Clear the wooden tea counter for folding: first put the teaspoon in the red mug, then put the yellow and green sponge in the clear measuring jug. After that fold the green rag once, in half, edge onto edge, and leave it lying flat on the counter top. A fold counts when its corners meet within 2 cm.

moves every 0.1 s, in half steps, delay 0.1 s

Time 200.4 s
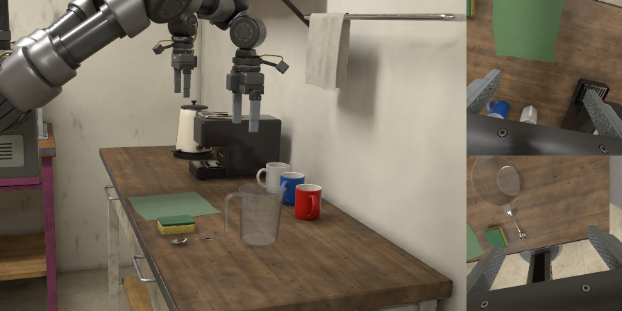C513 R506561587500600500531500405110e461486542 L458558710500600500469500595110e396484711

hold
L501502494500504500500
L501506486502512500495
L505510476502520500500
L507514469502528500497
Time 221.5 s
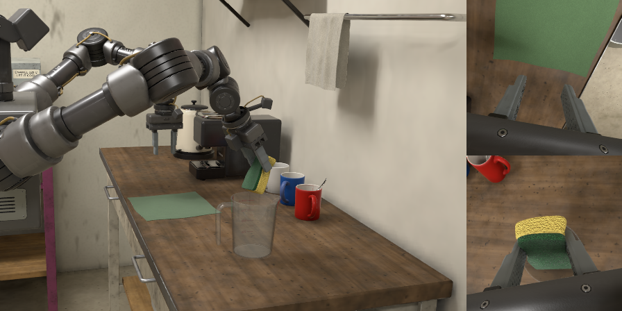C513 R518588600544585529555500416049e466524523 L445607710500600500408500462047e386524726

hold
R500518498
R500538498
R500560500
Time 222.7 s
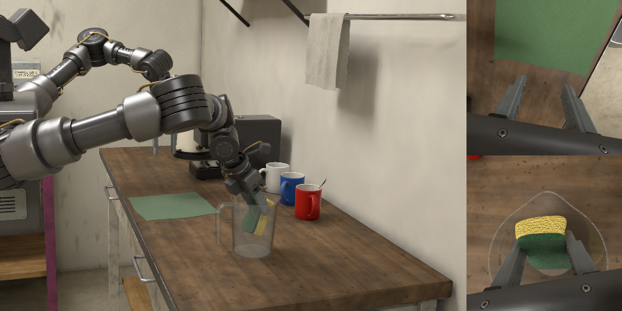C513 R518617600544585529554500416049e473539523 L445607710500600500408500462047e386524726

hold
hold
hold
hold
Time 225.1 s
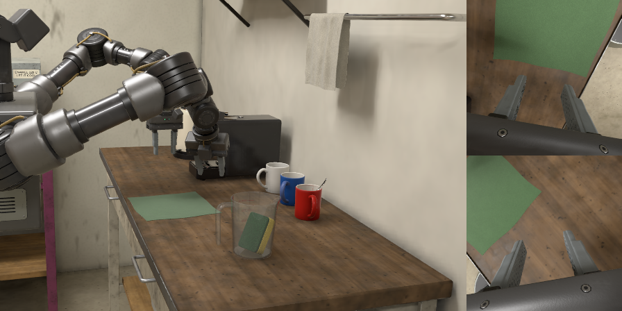C513 R484604643509588547599498484050e469531548 L445607710500600500408500462047e386524726

R442508568496460500500
R447514567498460502497 L500504500
R451526559498462502500 L500518502
R456540552498462502500 L500538502500498500500
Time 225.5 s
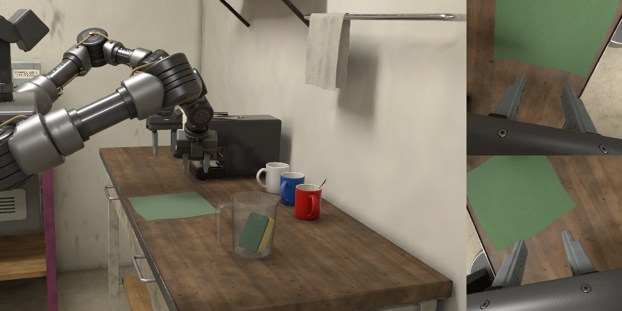C513 R472607657495589545599499513047e466533562 L445608710501600500408500462047e386524726

R464556540498462502500e490530557 L499562506
R473568531498464502500 L499580506
R482580520498476500500 L500586504
R491584511 L500582500
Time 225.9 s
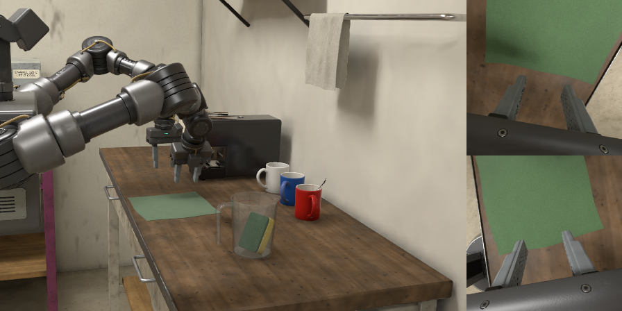C513 R465619665483590540593500538047e463539574 L444621711500600500408500461047e388530729

R496570504 L500562500e512552515
R500550498 L498542500
R498524498 L498522500
R498508500 L498508498500500500500
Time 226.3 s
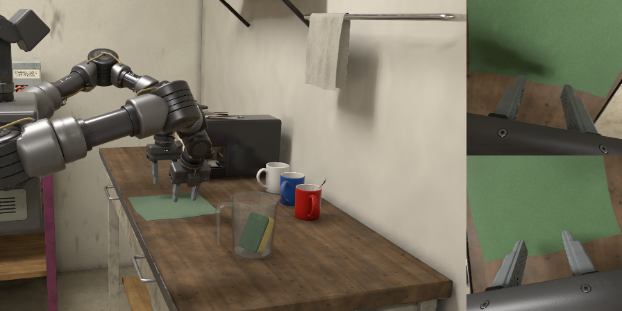C513 R465632666483590540592500540047e464549578 L444633712500600500408500461047e391540732

hold
hold
hold
R500514500 L500514500
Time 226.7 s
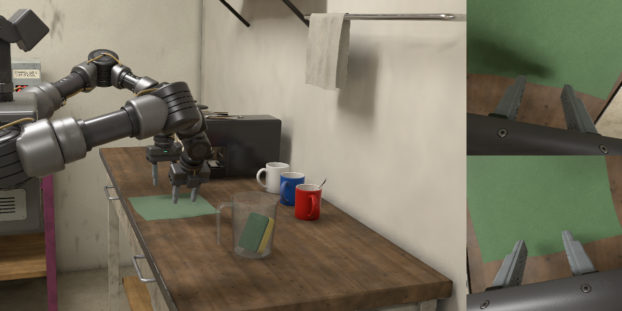C513 R464632666483590540592500539047e465549578 L444634711500600500408500461047e391541732

R500530500 L500530500
R500542500500498500500 L500542500
R502542500 L502542500
R502536500e501520506 L500536498
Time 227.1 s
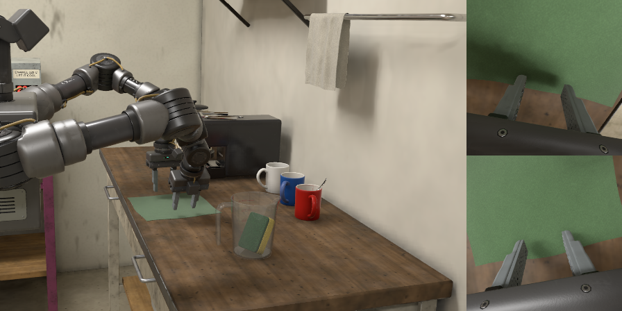C513 R464639666483590540592500540047e465553578 L444640712500600500408500461047e392544733

R500528498e502514504 L500528500e503526506
R498516498e502508500 L498516498e501524506
R500506496500500500491e502504498 L500508498500498500490e499518506
Re500502498 Le502512502
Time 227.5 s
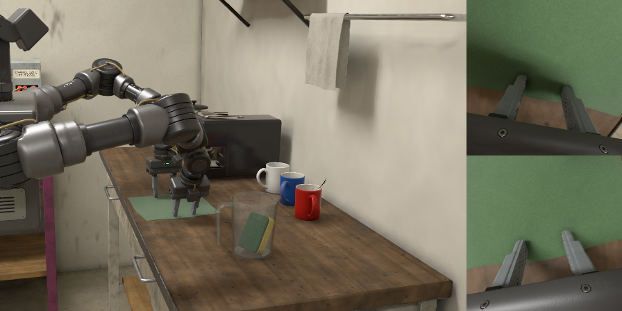C513 R464643665483590540592500540047e465556579 L444644711500600500408500461047e394548734

R502506496500500500490 L502508498500500500490
L500508498500500500490
R502506496 L502508498500500500490
R504508496 L502508498500500500491
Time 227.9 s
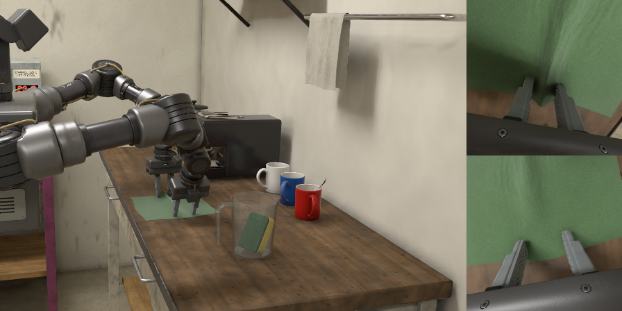C513 R464643665482590541592500540042e466556578 L444644711500600500408500460028e394549734

R504506496498500500490 L502508498500500500490
R504506496498502500490 L502508498500500500493
R504506498498502500490 L502508498500500500491
R504506496498500500490 L502508498498500500494
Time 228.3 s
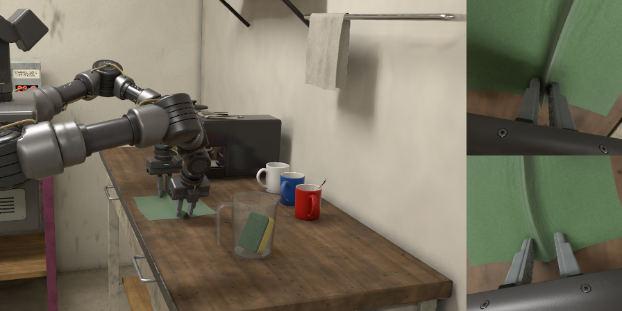C513 R464643664482590541592500540027e466556578 L445644710500600500408501460008e394549733

R504506496498500500490 L502508498
L502508498500500500495
R504506498500500500491
R504506498500500500491
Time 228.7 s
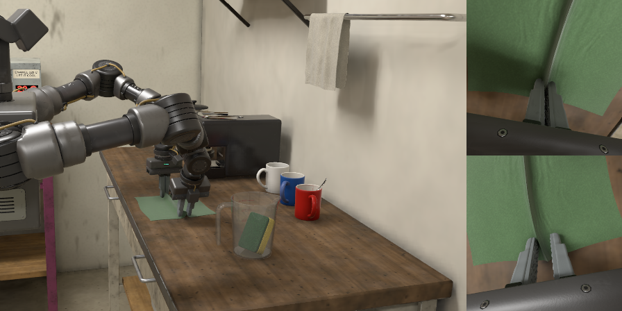C513 R465643664482590540592500540011e466556578 L445644710501600500408501460002e394549733

R504506498500500500495
hold
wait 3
R512490503 L510490503
R523470507 L521470508
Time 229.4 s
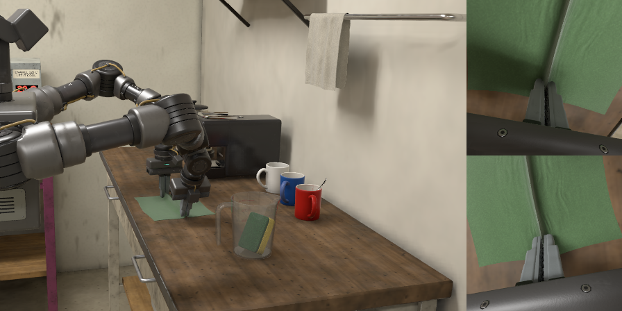C513 R465643664482589541592500540003e466556577 L445644710501600500408501460002e394549733

R531446511 L531448513
R533434512 L533434514
R533428514 L533428514
R533428514500500498500 L533428514
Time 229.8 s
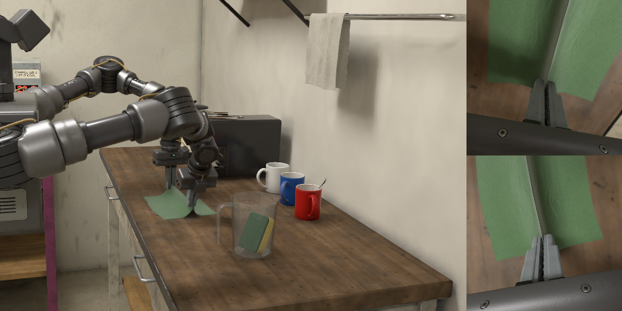C513 R470634666482590541592500540003e465551579 L450635712500600500408500460002e395545731

R533428514501500494500 L533428514502500496500
R529430511503500492500 L529430511503500492500
R513436505505500488500e487450493 L513434505505500488500
R494448497506500485500e494450477 L494448499508500485500
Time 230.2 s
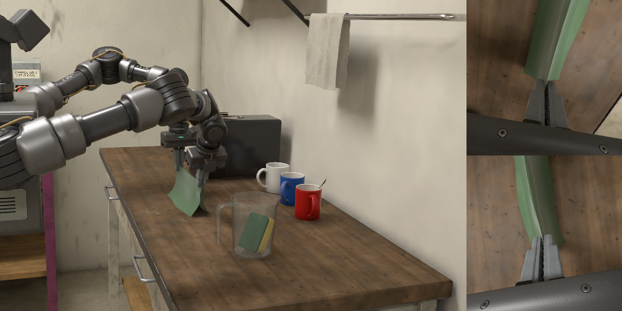C513 R477619669485590541592497540003e461544581 L457620715503600501408503460002e396537727

R469484487506500483500 L469484487508500483500
R450520479508500483500 L448522478508500483500
R440542476508500485500 L440542476506500485500
R440546474505500487500 L440546476505500487500e456520534
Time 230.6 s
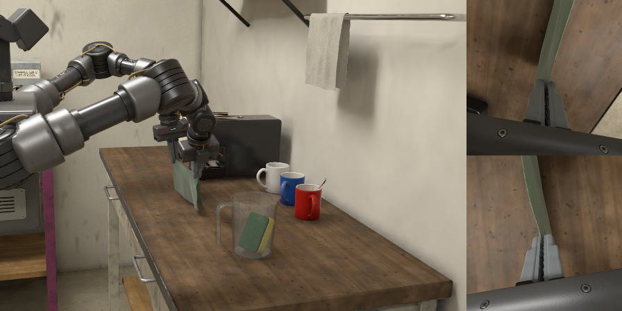C513 R472615667495589546590484540002e462537575 L452616713514599507409516461002e387535732

R440548474505500487500 L440546476505500487500e463520526
R440546474505500487500e505506494 L440546474505500487500e471524523
R440548474505500487500e502510502 L440550474505500488500e482526520
R444550476505500488500e501514510 L444552476503500488500
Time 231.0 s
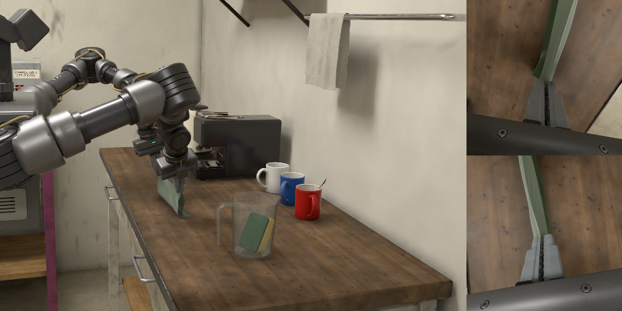C513 R460625662504587550588473538002e465539571 L440625708524596511412527462002e380540738

R446556478503500490500 L446556478503500490500
R450554479503500490500 L450554479503500490500
R460546482503500492500 L458544483505500492500
R469534485503500494500 L469532487503500494500
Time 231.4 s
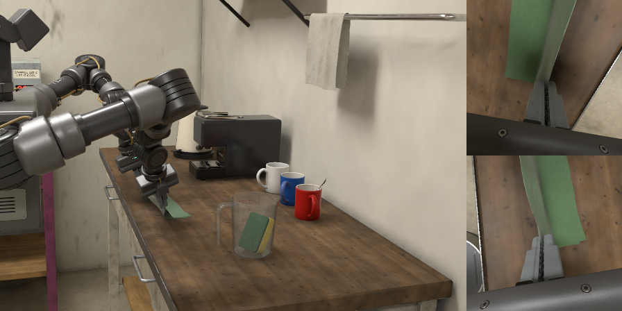C513 R449635657511584553586465537002e465542574 L429636703532594513414534462002e379546741

R483518492 L483518492
hold
hold
hold
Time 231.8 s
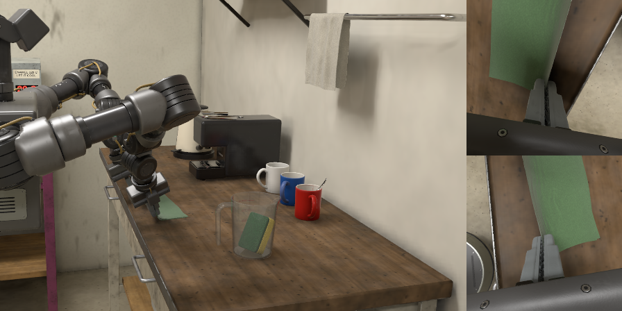C513 R444640655513583554585463537002e465545576 L424641701534593514415537463002e380549741

hold
R496500498500500500513 L496500498500500500513
R492500495500500504529 L492500497500500502529
R487498493497500506500 L487498495499500506500
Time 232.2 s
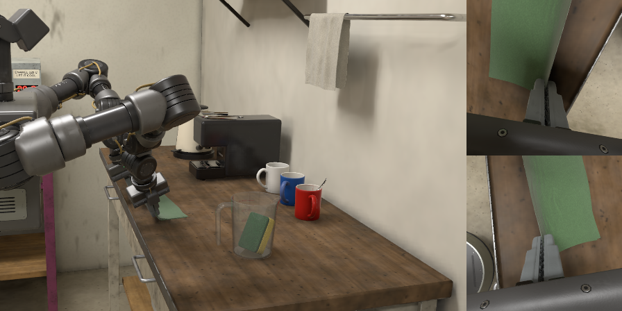C513 R444640655513584553585463537006e464545576 L424641701534593514415537463002e380549741

R485494492495500508522 L485494492497500510528
R487482495495500512500 L489482493495500512500
R492466497495500513505e498472486 L492466497495500513504
R496446500492500519500e499462476 L496446500492500519500
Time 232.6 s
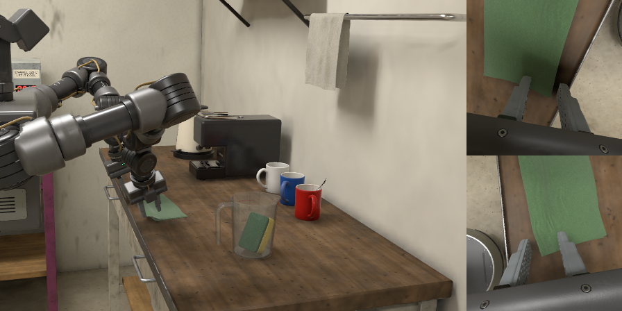C513 R441637654507586551588470538040e465544575 L421639700527595512413530462039e379547741

R500428500491500523500e497456470 L500428500489500523500
R512412503489500523500e495452467 L510412503489500523500
R519404506491500523500e491452471 L519404506491500523500
R523406509492500521500 L523406509492500521500e495436471
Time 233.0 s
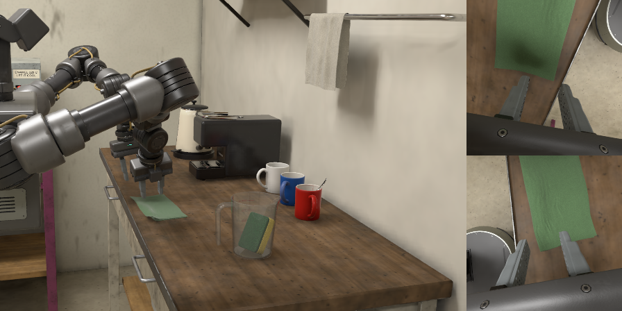C513 R442622654494589545591486539040e464536569 L422623700513599505409514461039e374538739

R521418508492500517500 L521418506492500517500e498434466
R515438508495500512500 L517438506495500513500e501446470
R510456505497498508500 L512456505497500510500
R506478503 L506478503
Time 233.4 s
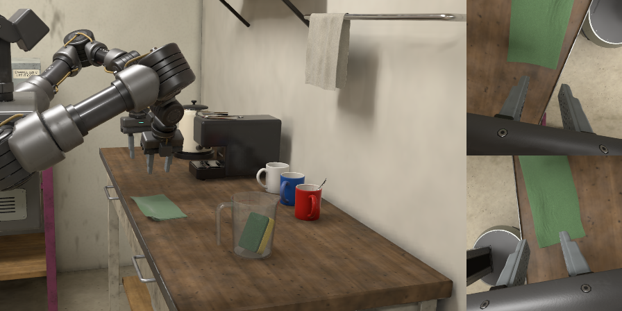C513 R446606656484590541592498540040e462528566 L426608702501600500408501460039e374525733

R504494502500500502500
hold
R498500500
hold
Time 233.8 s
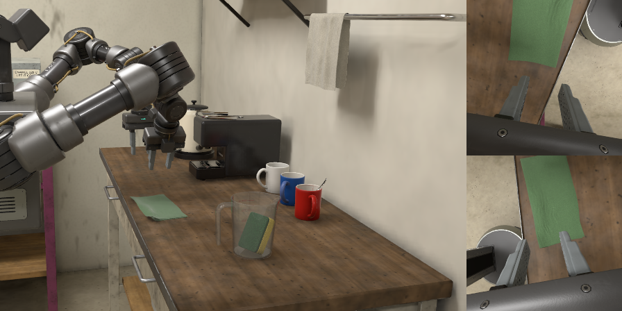C513 R447605656483590540592500540040e461527566 L427606702500600500408500460039e374524732

hold
hold
hold
hold
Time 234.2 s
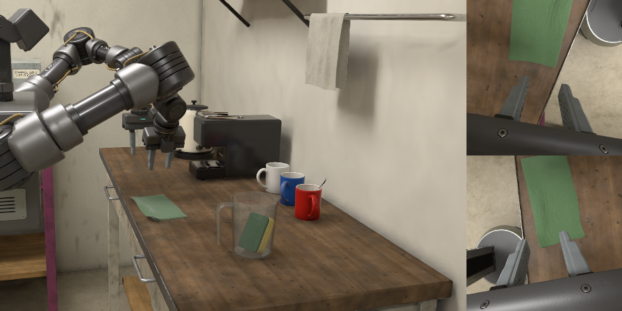C513 R447605656483590540592500540040e461527566 L427606702500600500408500460039e374524732

hold
hold
hold
hold
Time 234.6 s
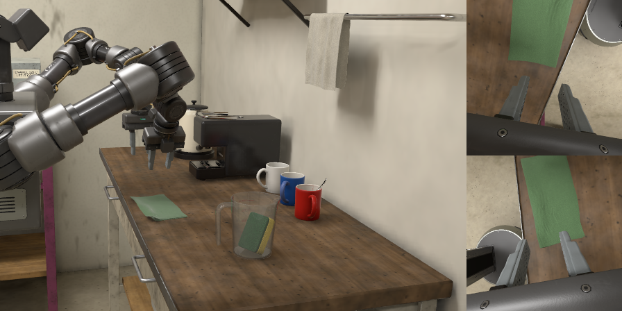C513 R447605656483590540592500540040e461527566 L427606702500600500408500460039e374524732

done
